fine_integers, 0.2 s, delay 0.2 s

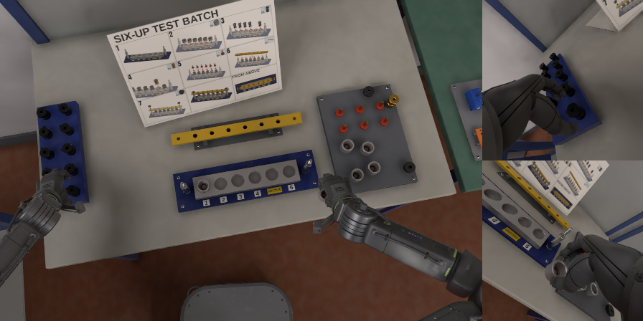R 447 -259 81, 0 -1 -100, 99 11 0, 27, tips 12 18 104, 20 57 105, 6 58 105, -9 36 47, -18 35 43. L 501 413 64, 0 1 -100, -97 -23 0, 51, tips 13 -7 104, 20 -71 105, 5 -72 105, -8 -33 56, -18 -33 50. Base. Camera 264 -34 1170, 25 -1 -97, -6 -100 0
44734,-25883,8108,20873,23423,-80,2694,1235,1836,10433,2027,5741,10510,578,5838,10516,-870,3552,4740,-1813,3477,4301,50095,41294,6401,-24636,19459,101,5149,1277,-726,10445,1958,-7107,10550,537,-7163,10518,-835,-3346,5570,-1785,-3286,5014,0,0,0

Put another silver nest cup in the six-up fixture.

45336,-14012,7979,20881,23488,-32,1231,1339,3463,10041,1917,4974,10327,531,4998,10240,-887,3570,4721,-1778,3479,4293,50104,41301,6403,-24635,19462,95,5139,1286,-708,10444,1955,-7123,10550,534,-7109,10526,-844,-3427,5495,-1721,-3235,4948,8,9,5
